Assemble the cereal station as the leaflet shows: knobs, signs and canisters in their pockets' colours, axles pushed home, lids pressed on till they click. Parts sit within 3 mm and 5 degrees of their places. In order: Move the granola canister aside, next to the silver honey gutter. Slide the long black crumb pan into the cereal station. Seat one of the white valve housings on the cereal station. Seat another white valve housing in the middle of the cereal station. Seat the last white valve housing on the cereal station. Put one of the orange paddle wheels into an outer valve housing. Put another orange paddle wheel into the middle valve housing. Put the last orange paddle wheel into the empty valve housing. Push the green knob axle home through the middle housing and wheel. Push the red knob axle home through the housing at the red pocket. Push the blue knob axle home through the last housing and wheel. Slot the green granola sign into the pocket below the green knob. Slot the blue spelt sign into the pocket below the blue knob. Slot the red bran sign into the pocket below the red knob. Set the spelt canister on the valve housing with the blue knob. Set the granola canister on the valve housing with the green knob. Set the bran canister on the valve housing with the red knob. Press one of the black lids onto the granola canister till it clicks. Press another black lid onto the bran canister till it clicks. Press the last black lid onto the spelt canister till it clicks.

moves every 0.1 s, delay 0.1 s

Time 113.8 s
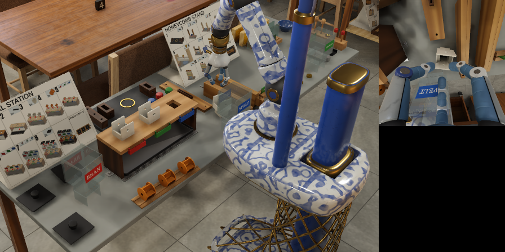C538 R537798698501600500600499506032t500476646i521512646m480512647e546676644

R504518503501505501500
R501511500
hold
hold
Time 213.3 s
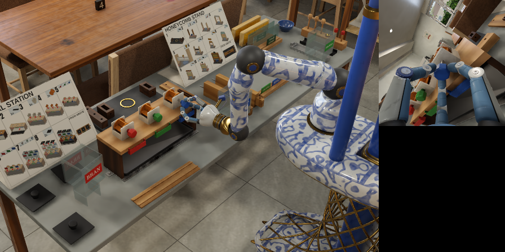C538 R502793650422497563500600504027t500479645i518511646m481511646e553713604

R496499504t500520490i472486482m529485482
R496499504
R496500504
R496500504
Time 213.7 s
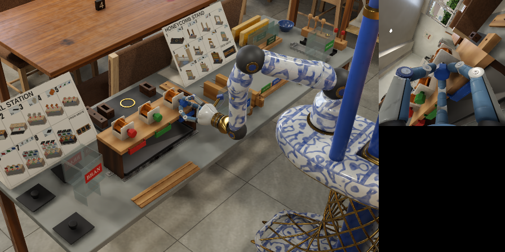C538 R500793651422497563500600504027t500479645i518511646m481512646e553713604

R496500504
R496499504
hold
R500500500
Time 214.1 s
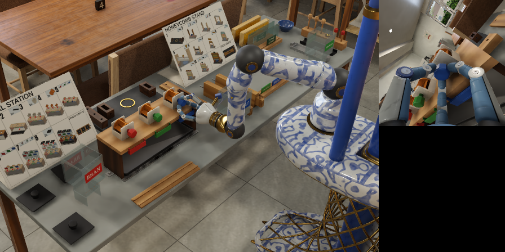C538 R499792653422497563500600504027t500479645i518511645m481511645e553713605

hold
hold
hold
hold
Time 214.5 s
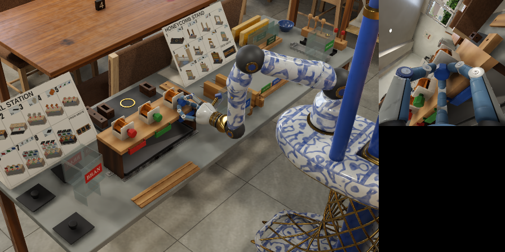C538 R499793652422497563500600504027t500479645i518511646m481512646e553713605

hold
R500499500t500513494i481490490m520490490
Rt500503499i495498498m505497498
R500498500t500499500i501500500m499500500
Rt500499500i501501500m499501500
R500498501t500498500i501501500m499501500
